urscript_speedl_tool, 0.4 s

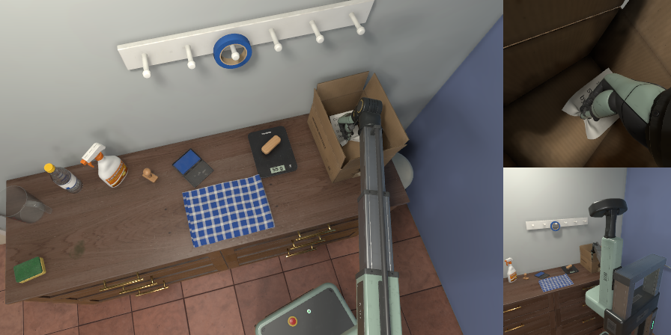R 403 1334 686, 24 91 -35, -52 42 74, 0, tips 15 41 126, 22 52 126, 3 46 125, -13 47 122. Camera 2218, 0 93 38, 100 0 0

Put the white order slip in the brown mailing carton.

speedl(in_tool([0.000, 0.000, 0.000, 0.00, 0.00, 0.00]), a=5)
rq_move(176)
set_thumb([-0.011, -0.145, 0.044])
set_index([0.006, 0.110, 0.028])
set_middle([-0.004, 0.077, 0.013])
set_ring([0.000, 0.049, 0.001])
